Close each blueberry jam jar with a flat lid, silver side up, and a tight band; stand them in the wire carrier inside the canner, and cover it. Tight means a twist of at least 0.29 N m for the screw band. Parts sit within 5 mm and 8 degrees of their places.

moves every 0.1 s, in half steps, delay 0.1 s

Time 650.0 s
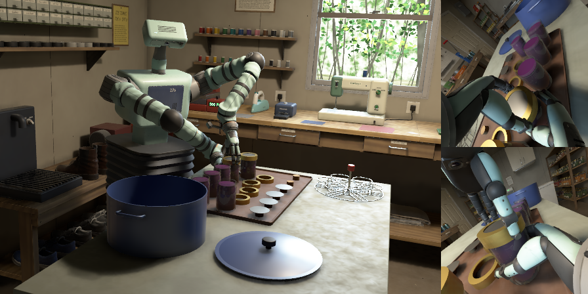C513 R516631703576534445441500419058t514501606i520571605m505573606e453579705 L514616705500600499471501596067t513498605i520418606m504420605e536522773

Rt499520500 L498498500500538502500
L496500501500514502500t493472497
L496500501t489473497i501512502m503516498
R498498502
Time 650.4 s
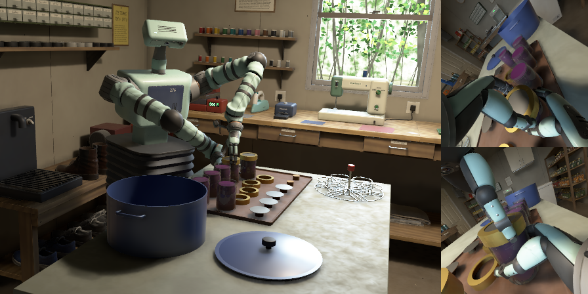C513 R516631702575534444440500420058t515502606i519571605m505573606e453580705 L514616704500600499494501600066t520498605i518417606m503421605e538522777

Lt487473497
L496500501500508500500e504508501
Rt497519500i500485499 L496500501500512500500t486472496i502512502m504516498e507510503
L498500500502514500500e504508501
L498500500502514500500t485472496
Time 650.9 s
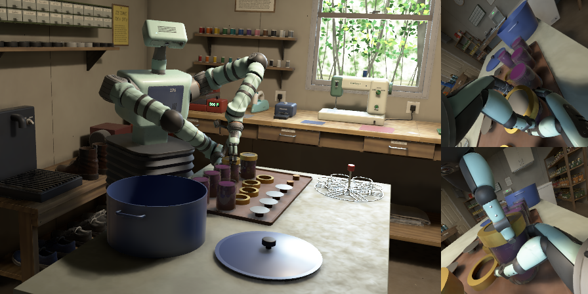C513 R516631702575534443440500420057t515502606i519571605m505573606e453580705 L514616704500600499496501600066t518498605i518418606m503421605e539523778

Rt496519500 L496500501500510500500
hold
Lt486472496m504515498
hold
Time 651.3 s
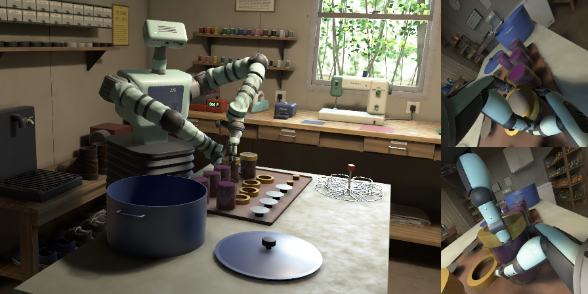C513 R516631702575534443439500421057t515502606i520571605m505573606e453580705 L515616704500600499501501600066t516498605i519418606m504422605e540524778

Rt496514501i500489500m500489499 Lt493479499i501508502m502512499
Rt499505500i500496500m500496500 Lt496493500i500503501m501504500
Rt500499500i500501500m500501500 Lt500501500i499500500m500499500
Rt500499500m500501500 Lt500501500i501500500
Rt500498500i500501500m500501500 Lt499501500i501499500m500498500
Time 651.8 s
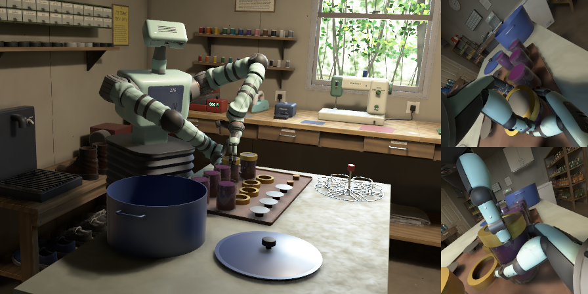C513 R516631703575534444440500420061t515500605i520574605m505575606e453580705 L515616704500600499502501600070t516501605i518416606m503421605e540524778

Ri500501500m500502500 Lt499501500m500498500
Rt500495500i500507501m500507500 L497498503t499505500i501499500m500492500
Rt499492498i499513499m500513499 Lt498508499i501497499m501492500
Rt499491497i499511499 Lt498506499i501496499m502494500
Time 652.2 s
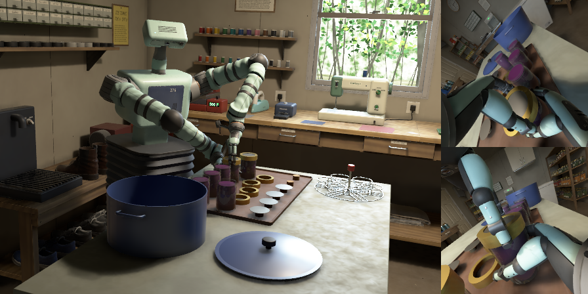C513 R516631703576534445441500419071t514496605i520579606m506580606e453580705 L514616705500600499503501600078t515505605i519414605m503415606e540524778

Rt499493498m500506500 Lt498503499i501496499
Rt499497499
Rt499500500 Li500499500
Rt500502501
Ri501500500
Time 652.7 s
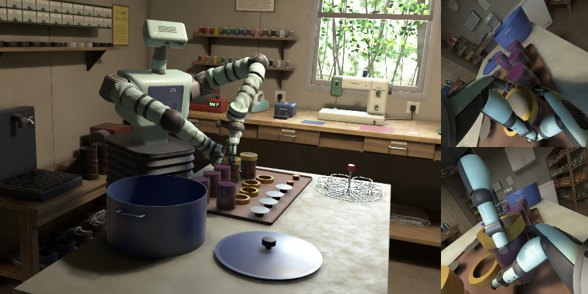C513 R516631703576534445441500419081t513489603i519588605m506588606e453580705 L514616705500600499503501600081t513509604i520411604m505412606e540524778

Li500501500
hold
hold
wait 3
R495496503 L498494500
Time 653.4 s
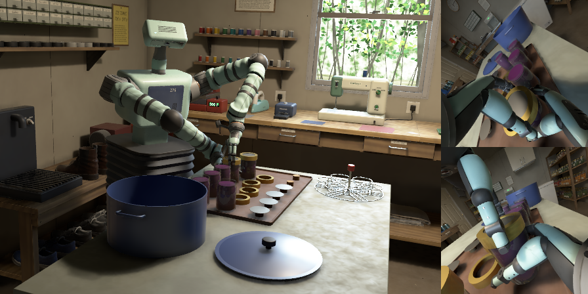C513 R516631703576534445441500419081t513490603i520588605m506588606e453580705 L514616705500600499503501600081t513510604i520412604m505412606e540524778

R479496515 L496474501
R461496527e502494498 L498450502
R445496539e509480504 L506424507500492500500
R438488544e517466513 L519410512500482500500t500496501i500503501m501502500e479436535
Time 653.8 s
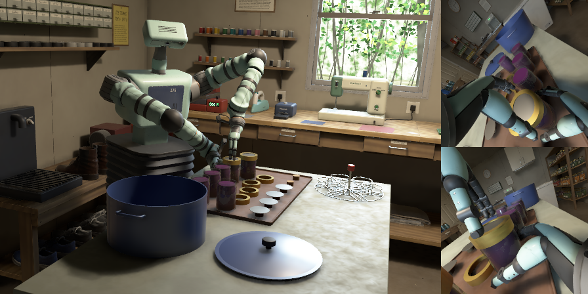C513 R511631707576534445442500419081t513490603i520588605m506588606e453579704 L515609705500600499502501600081t513510604i520412604m505412606e538519779

R452454535e526432515 L544438525502462500500t500494502i500504501m500501500
R472422522e527402512 L567480536502444500500t500489502i500507501m500503500
R490398512500500500500e521382512 L578510540500438500500t500499501i500501501m500499500e531524536
R504388507500496500500e511372514 L580524540500436500500i500499500m500502500e535536529
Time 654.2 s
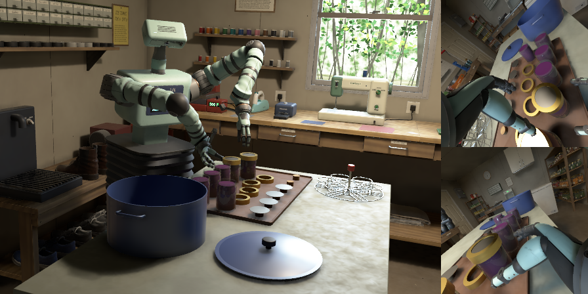C513 R502619713577534446442500418081t513490603i520588605m506588606e459564707 L527599711499600499469501595074t513502605i520418606m505413605e537510789

R524406523500476500500e499408504 L578530540502436498500e526532517
R542436542500456500500e485480470 L575530541502436498500e518526506
R550474548500446500500e475556440 L575530541500436498500i500497499m500501500e512520499
R549500547500446498500 L578530540500436498500
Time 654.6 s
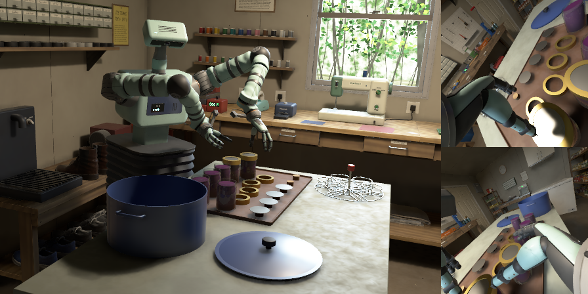C513 R510603721587535466463501407081t513490604i520588605m506588606e459546706 L545606720499600499428500569076t513505605i520419607m505415605e543517794

R541508538498454498500 L580530540502436498500
R529508530498464498500 L579530542502434498500
R515504521500478498500 L577530542500434498500e514538491
L579530542500436498500e517544494
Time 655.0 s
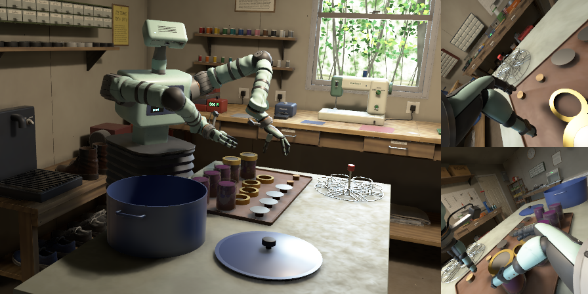C513 R518605729594535493493500400081t513490604i520588605m506588606e455557699 L562613729500600499404500527077t513505605i520417606m505415605e545521794

L579530542502436498500e513544487
L576530541502436498500
L574530539502438498500
L572528537500442498500
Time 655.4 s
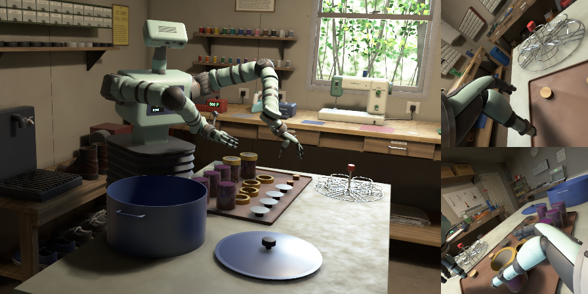C513 R519605730594534495495500400081t513490604i520588605m506588606e455556698 L580621739500600500402500478077t513505605i520417606m505415605e548530793

L558522532500452498500
L542514524502464498500
L521506512502480498500
L503500503
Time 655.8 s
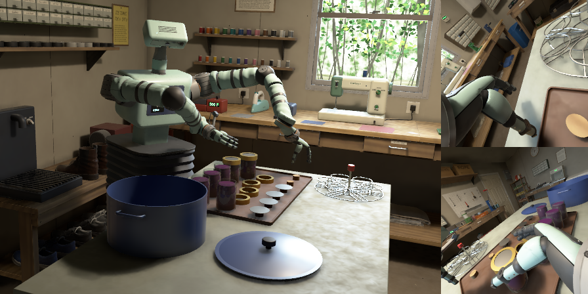C513 R519605730594534495495500400081t513490604i520588605m506588606e455557698 L592625745500600500415500448077t513505605i520417606m505415605e550537790

hold
hold
B501499499
R498498500 B503495490
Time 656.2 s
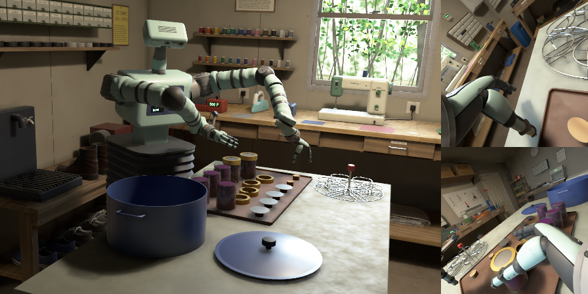C513 R518605730594534495495500400081t513490604i520588605m506588606e455557698 L592625745500600500415500447077t513505605i520417606m505415605e550538789

B507487473
B512479457
B515474446
B516471442
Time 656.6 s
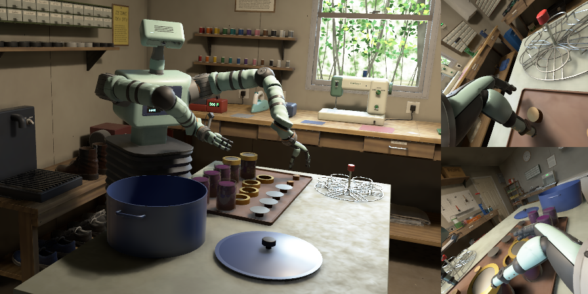C513 R510605714593534486485500401081t513490604i520588605m506588606e445556690 L585626722500600500410500456077t513505605i520417606m505415605e547538773

B516472444
L500494508 B513478454
B509485469
B504494486
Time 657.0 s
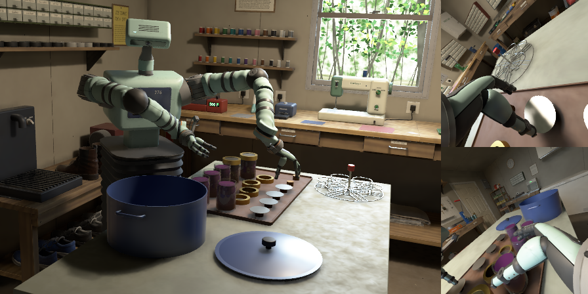C513 R491605688590534472470501405081t513490604i520588605m506588606e424557676 L566625684501600501405501470077t513505605i520417606m505415605e538538741

hold
hold
hold
hold
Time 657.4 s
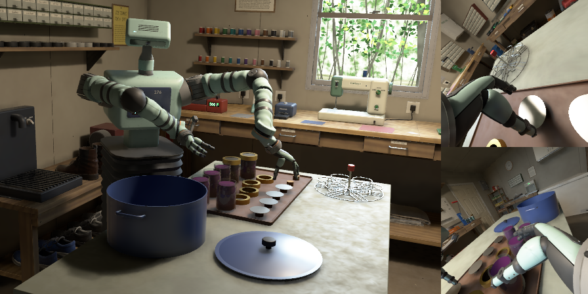C513 R491605688589534470468500405081t513490604i520588605m506588606e421557674 L566626683500600500404500471077t513505605i520417606m505415605e536538737

hold
hold
hold
hold
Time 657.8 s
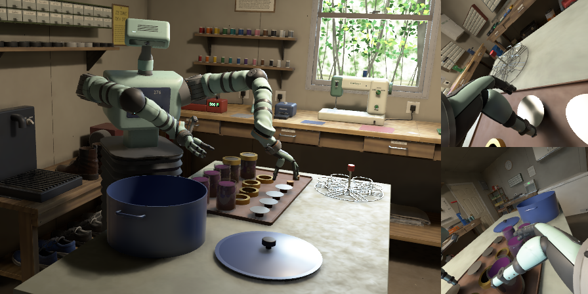C513 R490605687589534470468501405081t513490604i520588605m506588606e421557674 L566625682501600500404501471077t513505605i520417606m505415605e536538736

hold
R496518501 L496506501
R496542501 L494514499
R496564501 L496512499
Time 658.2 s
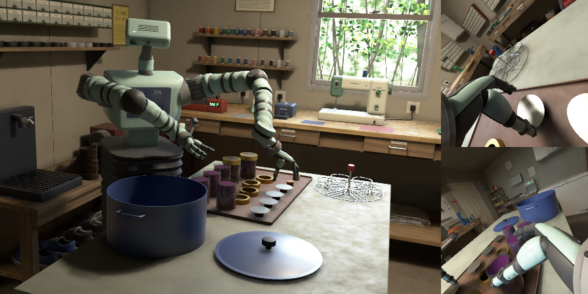C513 R491608688589534470468500405081t513490604i520588605m506588606e421558674 L566627683500600500404500471077t513505605i520417606m505415605e536539736

R497580503 L496508501
R497580503
R497568503
R496546501
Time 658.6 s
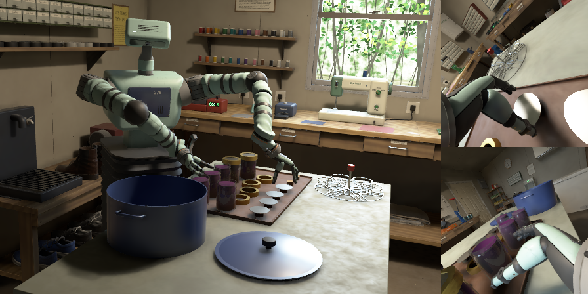C513 R491626688589534470468500405081t513490604i520588605m506588606e423569678 L565629682500600500404500471077t513505605i520417606m505415605e536540736

R494524501e495526503
R496508501
hold
hold
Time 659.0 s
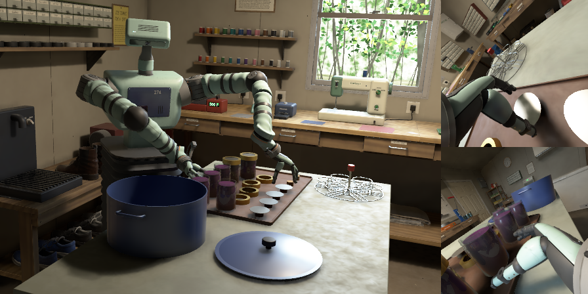C513 R491631687589534470468500405081t513490604i520588605m506588606e423574680 L565629682500600500404501471077t513505605i520417606m505415605e536540736

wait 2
L496510501
L496522501
L498522500
L498516500t499497500i500498499m500502500
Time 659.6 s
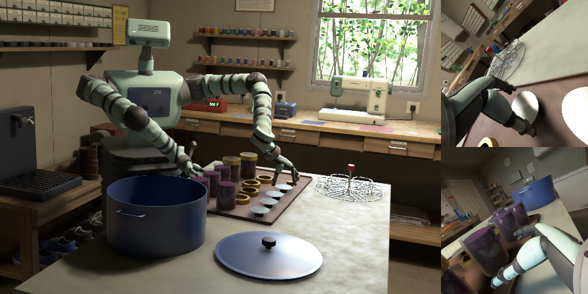C513 R491631688589534470468500405081t513490604i520588605m506588606e423574680 L565632682500600500404501471077t513505605i520417606m505415605e536542735

L496506501t499495500i500504499m500505500
Li500507499
Lt500496500m500505500
Lt500496500i501501499m500505500
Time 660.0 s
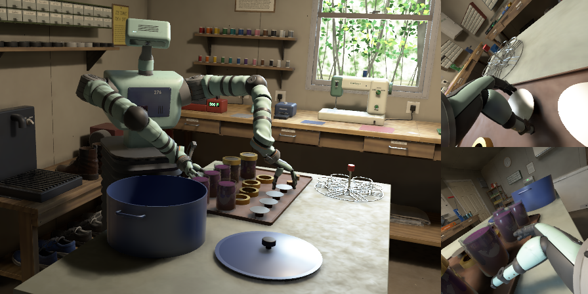C513 R491631688589534470468500405081t513490604i520588605m506588606e423574680 L565635682500600500404501471068t513501605i519422606m505419605e536544734

Lt500499500m500501500
Lt500496500i500502500m500502500
Lt500496500
R500498502 L498492502
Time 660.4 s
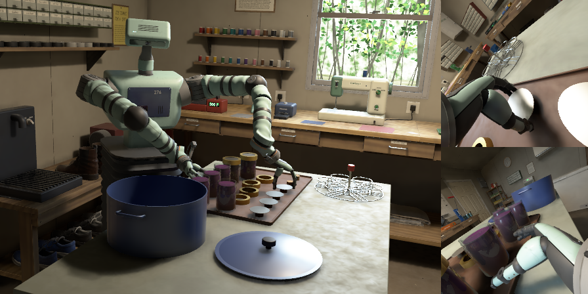C513 R491631688589534470468500405081t513490604i520588605m506588606e423574680 L565635682500600500404501471063t513498605i520423605m505422605e536544734

R517498494e501506504 L497472503t500497500i500503500m500502500
R536496486e502512508 L492450502t500497500i500504500
R548496483e502516510 L467430501500502500500m500502500
R551496483e503522514 L439420501500506500500
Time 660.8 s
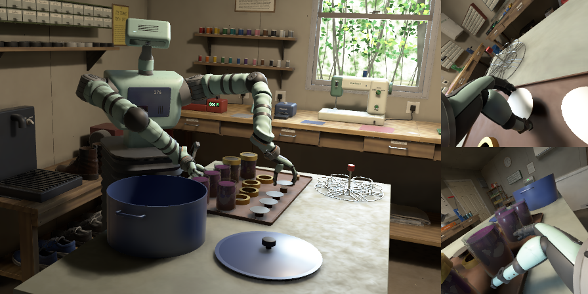C513 R495631686589534470468500405081t513490604i520588605m506588606e423576681 L565629682501600500404501471060t512497605i520425605m505424605e536540735

R545496482e505520513 L410432501500512500500
R537496484e507514513 L388448502500514502500t501498500i500502500
R521496491e504510509 L377460500502514502500m500499500
L375466501502514500500t501499500
